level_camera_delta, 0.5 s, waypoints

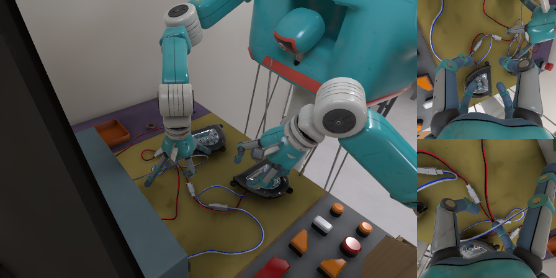R -60 472 450, 0 100 1, -63 -1 77, 33, tips 0 -23 111, 96 0 109, 0 23 111, -96 0 108. L 108 365 361, -43 87 26, -88 -46 10, 60, tips 0 37 123, 37 0 123, 0 -37 123, -37 0 123. Base. Camera 1403, 2 63 78, 100 -3 0

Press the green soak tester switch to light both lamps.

R487528491499500500501t500500500i500500500m500500500r501500500 L501500500t500500500i500500500m500500500r500500500 B500500500
